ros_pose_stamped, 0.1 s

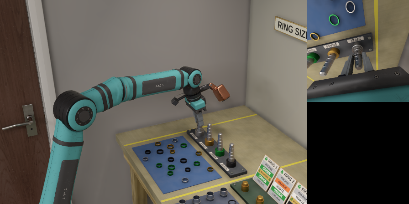R 805 268 79, 21 1 -98, -3 100 0, 26. Camera 71 -1310 999, 29 86 -43, 94 -33 -4
pose: {position: {x: 0.8045, y: 0.2683, z: 0.0786}, orientation: {x: -0.015, y: 0.994, z: 0.001, w: 0.104}}
gripper: {position: 0.0261}

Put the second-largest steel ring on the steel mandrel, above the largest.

pose: {position: {x: 0.8041, y: 0.2688, z: 0.0652}, orientation: {x: -0.015, y: 0.994, z: 0.002, w: 0.104}}
gripper: {position: 0.0162}
